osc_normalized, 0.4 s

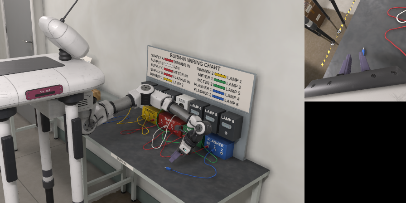R 577 -261 88, -33 48 -81, 83 56 0, 24. Camera -460 -1277 922, 62 70 -35, 76 -65 4

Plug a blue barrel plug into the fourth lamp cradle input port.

[0.079, 0.058, -0.175, 0.005, 0.013, -0.305, 0.57]
